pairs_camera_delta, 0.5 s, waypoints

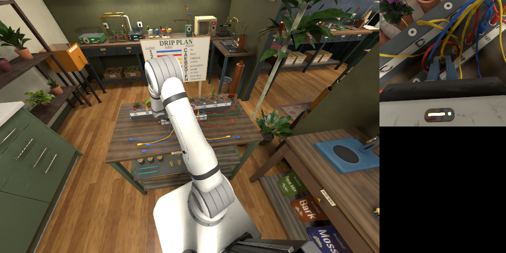R -124 -81 946, 27 5 96, 91 32 -27, 11. Base. Head -26 49. Camera 719, 0 -66 -75

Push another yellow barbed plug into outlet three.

position x=+1 y=+6 z=+7 rotation rx=-0.8 ry=-0.1 rz=+0.1 grip=-11 | base forward=+0 left=+0 turn_left=+0.0
